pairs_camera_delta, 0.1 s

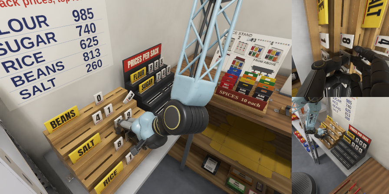R -49 151 586, -51 37 78, -60 -80 -1, 0, tips 0 9 163, 30 50 178, 0 30 179, -30 -25 119. Camera 1364, 1 -80 -61

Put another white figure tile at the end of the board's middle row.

position x=+0 y=-6 z=-5 thumb thumb_x=+0 thumb_y=-1 thumb_z=+2 index index_x=+0 index_y=+0 index_z=+0 middle middle_x=+0 middle_y=-4 middle_z=-1 ring ring_x=+0 ring_y=+0 ring_z=+0
